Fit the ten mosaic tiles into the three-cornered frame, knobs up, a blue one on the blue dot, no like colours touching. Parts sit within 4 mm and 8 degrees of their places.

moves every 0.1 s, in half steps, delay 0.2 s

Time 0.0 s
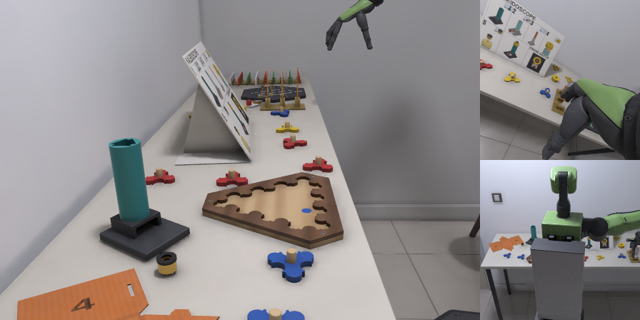C520 R583531581500600500403500523096t515488623i521606624m504606625r487607622e650423579

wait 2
Ri501500500r500489501
Ri502500500m501500500r500458494
Rm502500500r502436467
Rm502500500r503448447
Ri501500500r502477457
Rr501496478
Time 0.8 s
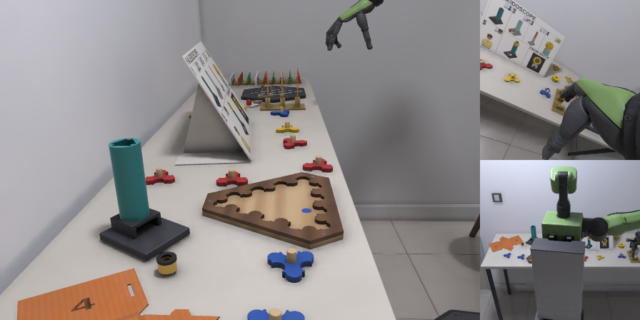C520 R583531581500600500403500523096t515488623i523605624m505606625r488564614e650423579

Rr500499493
Rt500501500i500499500m500499500r500500495
R504500498498500502500t500509501i500488501m500491500r500501496
R507502491496502504500t500511501i500485501m500488500
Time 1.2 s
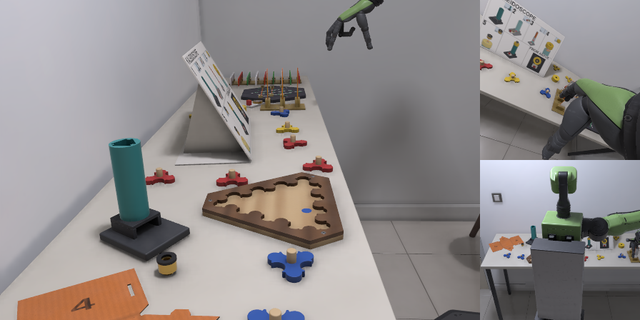C520 R583531581500600500403500523096t515488623i524605624m506606625r490539570e650423579

R517504483495504508500t500515501i500487500m500488500
R526508474493506515500t500512500i500489500m500488500
R533514465494508521500t500513500i500488500m500488500
R533522455494510525500t500513500i500487500m500488500
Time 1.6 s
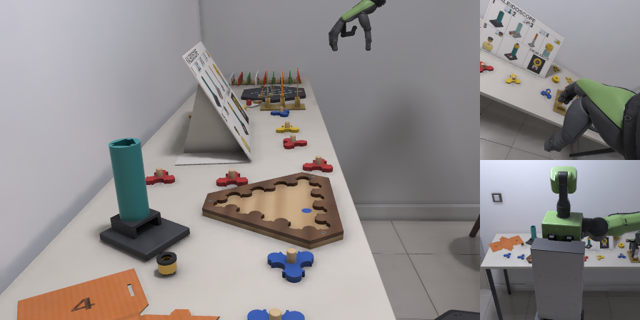C520 R584531579497600498403498524079t515499624i524591625m506595625r490540566e655426580

R530532445494514525500t500513500i500488500m500488500
R523540440496516522500t500511500i500488500m500488500
R519548434499520518500t500509500i500490500m500488500
R510554429499522512500t500509500i500495500m500489500
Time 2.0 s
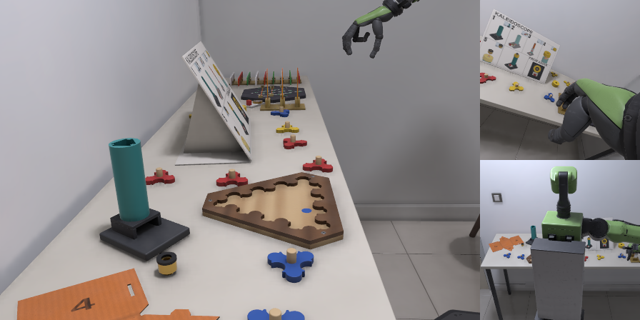C520 R590535570481598494407484532048t515515624i524576625m506580625r490540566e680448577

R506560421498524506500t500503500i500497500m500495500
R499566418496524498500t500503500m500497500
R495570416491522491500t500502499i500498499m500498499
R491570416489520485500t501509498i500495499m500495498r500500498
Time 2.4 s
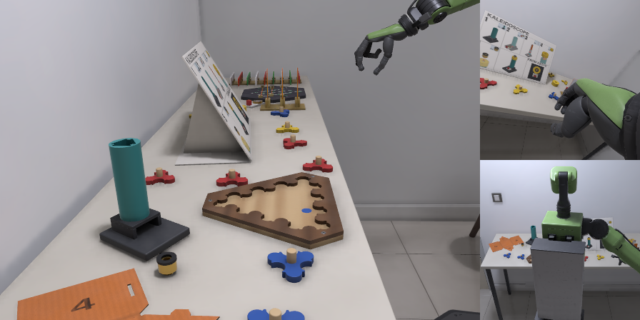C520 R592546556471596497415475546027t515525624i524567625m506567625r490540566e697483554

R491556433489514485500t500503500i500499500m500499500r500500499
R494536454491508491500t500507498i500497499m500497499r500500498
R500518476494504495500t499496501i500502501m500502501r500500501
R501508490t500497501
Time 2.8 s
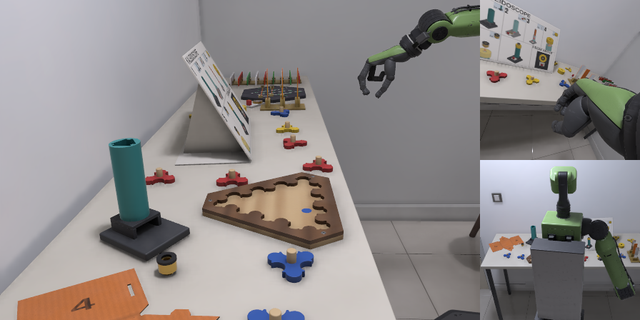C520 R590560540478597494420486559018t516531623i524563625m506564624r490540565e694506525

Ri500503501
hold
hold
B504500500
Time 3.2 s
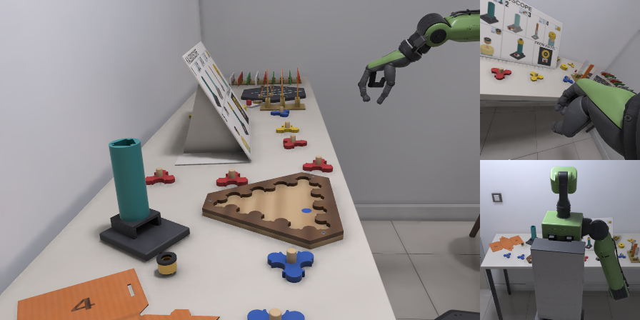C520 R590562537481598492421489560022t515528624i524565626m506565625r490540566e693509521

B515500500
B529500500
B543500500
B554500500
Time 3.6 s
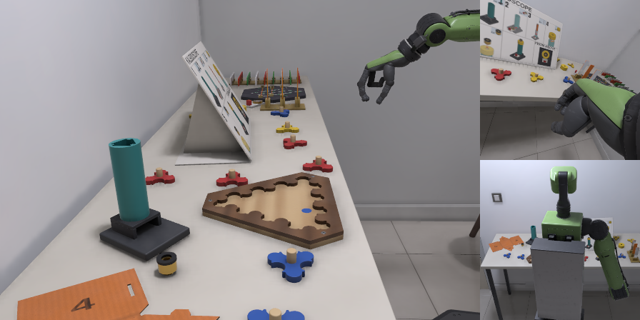C520 R589562537480598492421489560023t515528624i524566625m506565625r490540566e691509521

B561500500
B563500500
B561500500
B556500500
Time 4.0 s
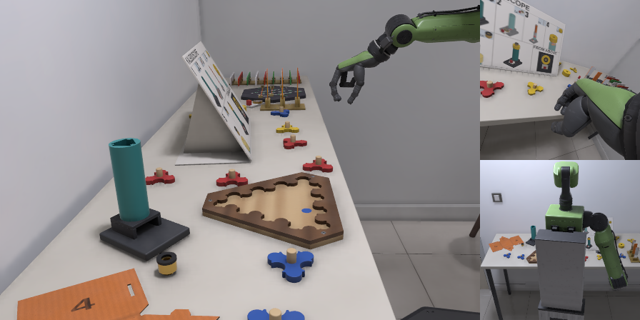C520 R568562542481598492421489560023t515528624i524566625m506565625r490540566e670509526

B547500500
B536500500
B522500500
hold
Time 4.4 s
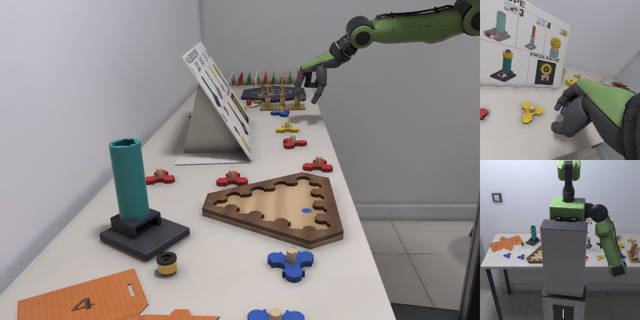C520 R545562548481598492421490560023t515528624i524566625m506565625r490540566e648509532

hold
hold
hold
hold
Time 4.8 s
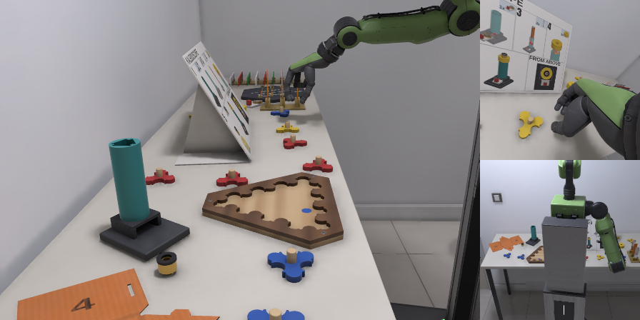C520 R539562549481598492421490560023t515528624i524566625m506565625r490540566e642509533

R493502513500502498500
R492502527502506494500
R488500551503514490500
R480502574505520486500
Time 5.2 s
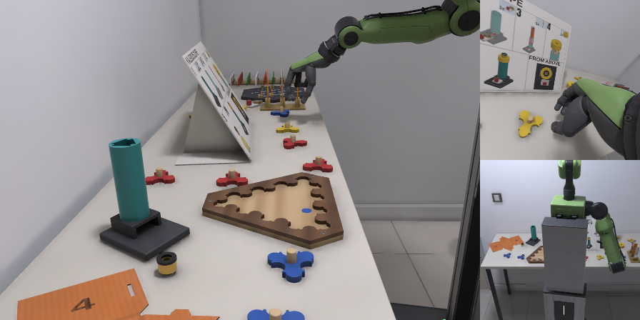C520 R539562549481598492421490561023t515528624i524566625m506565625r490540566e642509533

R472502599507528483500
R469502611507532481500
R474498604507532483500
R479498588505528486500
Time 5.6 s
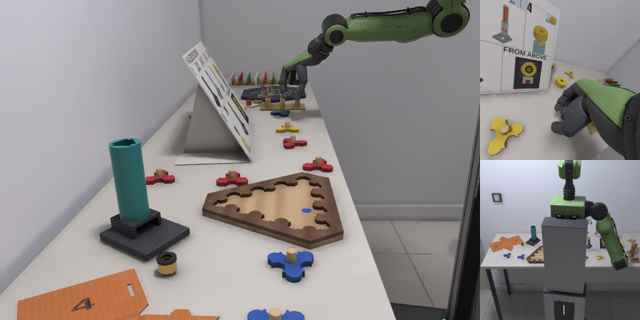C520 R536563564489599497430495571023t515528624i524566625m506565625r490540566e633509541

R487496561503520490500
R493496537502510494500
R499498516502504498500
hold
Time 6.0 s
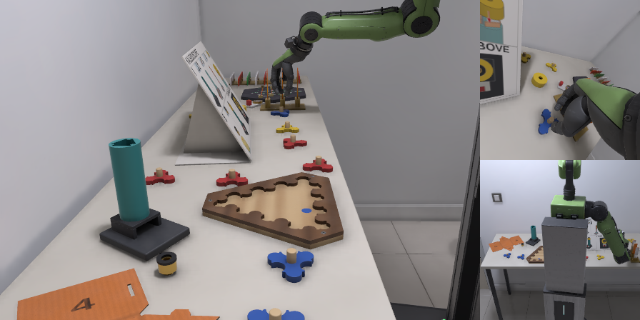C520 R532563582500600501444499583023t515528624i524566625m506565625r490540566e619509547

R502498502
hold
hold
hold
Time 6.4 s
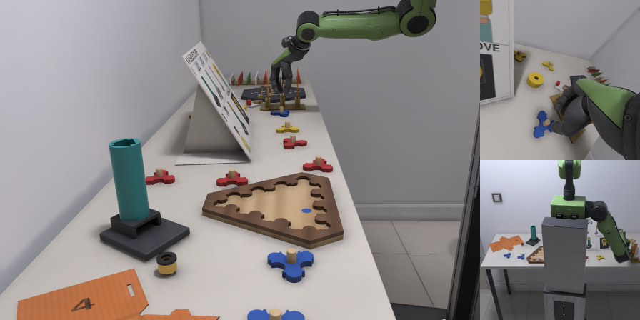C520 R532563584501600501446499584023t515528624i524566625m506565625r490540566e618509548

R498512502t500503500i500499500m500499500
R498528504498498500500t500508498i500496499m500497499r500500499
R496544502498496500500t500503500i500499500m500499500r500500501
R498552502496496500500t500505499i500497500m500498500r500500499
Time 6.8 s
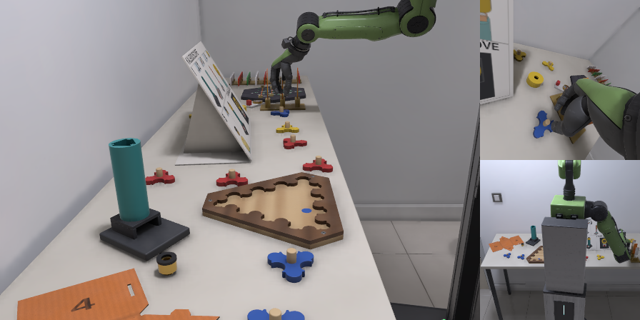C520 R532564584501600501446500584021t515529624i524566625m506565625r490540566e618509548

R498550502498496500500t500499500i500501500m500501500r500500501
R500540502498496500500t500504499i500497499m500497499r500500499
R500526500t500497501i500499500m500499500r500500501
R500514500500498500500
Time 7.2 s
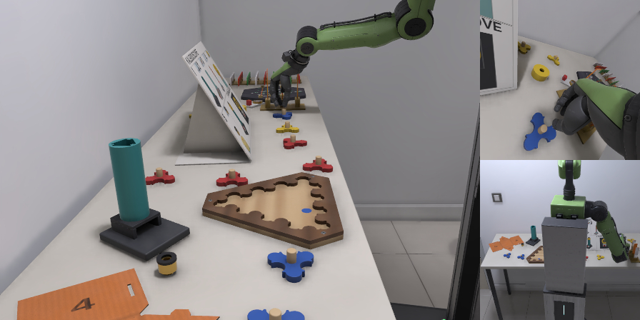C520 R531575585501600499443501582015t515533623i524563625m506564625r490540566e616511546

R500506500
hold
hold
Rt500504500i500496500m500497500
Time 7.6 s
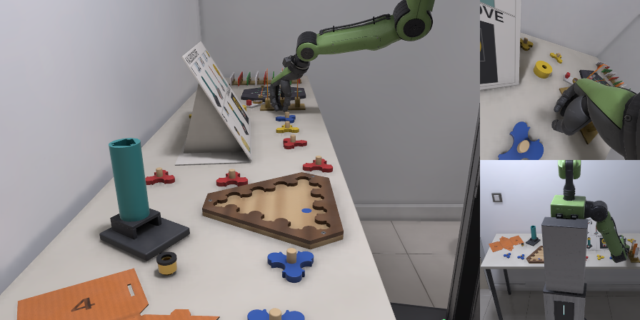C520 R531577585501600499442502582016t515531624i524562625m506562625r490540566e615511545

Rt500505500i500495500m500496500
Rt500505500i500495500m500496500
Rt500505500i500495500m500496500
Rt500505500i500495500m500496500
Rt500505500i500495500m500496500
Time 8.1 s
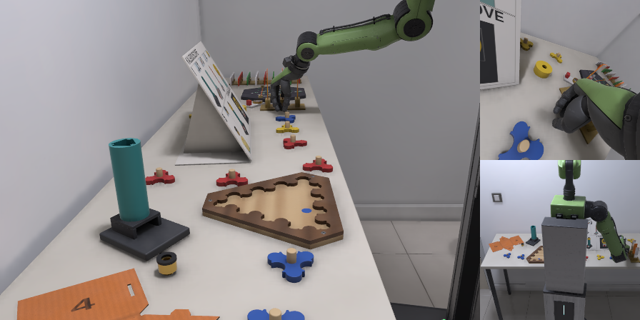C520 R531577585501600499442502582008t515535625i524558625m506559625r490540566e615511545

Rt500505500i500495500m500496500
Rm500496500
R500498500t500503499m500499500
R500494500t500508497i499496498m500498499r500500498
